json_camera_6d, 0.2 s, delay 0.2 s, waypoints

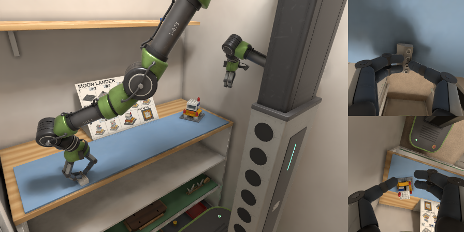R 299 -160 1190, -3 90 44, -46 38 -80, 30, tips 0 -24 129, 12 23 130, -12 23 130. L -359 233 860, -2 90 44, 72 -29 63, 8, tips 0 13 130, 12 -12 131, -12 -12 131. Base. Camera 626, 3 -90 -44
{"right": {"position": [0.299, -0.160, 1.190], "rotation": [0.889, 0.224, -0.399, -0.457, 0.380, -0.805], "gripper": 0.030, "thumb": [0.000, -0.024, 0.129], "index": [0.012, 0.023, 0.130], "middle": [-0.012, 0.023, 0.130]}, "left": {"position": [-0.359, 0.233, 0.860], "rotation": [-0.695, -0.327, 0.640, 0.718, -0.293, 0.631], "gripper": 0.008, "thumb": [0.000, 0.013, 0.130], "index": [0.012, -0.012, 0.131], "middle": [-0.012, -0.012, 0.131]}, "base": [0.000, 0.000, 0.000]}

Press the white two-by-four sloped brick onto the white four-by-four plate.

{"right": {"position": [0.300, -0.160, 1.190], "rotation": [0.889, 0.225, -0.399, -0.457, 0.379, -0.805], "gripper": 0.030, "thumb": [0.000, -0.025, 0.129], "index": [0.012, 0.023, 0.130], "middle": [-0.012, 0.023, 0.130]}, "left": {"position": [-0.359, 0.233, 0.860], "rotation": [-0.696, -0.335, 0.635, 0.718, -0.289, 0.633], "gripper": 0.000, "thumb": [0.000, 0.008, 0.130], "index": [0.012, -0.007, 0.131], "middle": [-0.012, -0.007, 0.131]}, "base": [0.000, 0.001, 0.000]}
